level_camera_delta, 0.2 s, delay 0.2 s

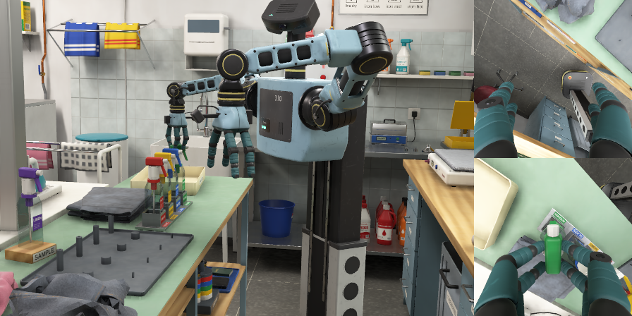R -232 354 2394, 0 100 0, 51 0 -86, 18, tips 18 -17 130, 19 17 130, -19 17 130, -19 -17 130. L -10 236 1312, 0 100 0, -43 0 90, 112, tips 19 66 131, 19 -66 131, -19 -66 131, -19 66 131. Base. Camera 599, 0 16 99, 100 -2 0

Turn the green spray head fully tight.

R500500500500583500485t500519491i500471485m500471485r500529485 L500500500500500500500 B500500500
